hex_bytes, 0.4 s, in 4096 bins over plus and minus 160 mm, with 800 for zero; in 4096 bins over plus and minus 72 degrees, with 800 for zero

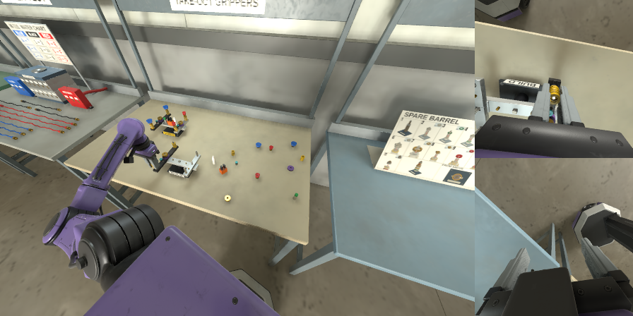R 525 447 -72, 0 100 0, -75 0 -66, 94. L -389 573 467, 0 100 0, -95 0 32, 18. Base. Head 34 48. Camera 669, 0 75 66, 100 0 0

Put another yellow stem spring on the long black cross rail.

8008008008008008000007FE802869800800800FFF800800800800800
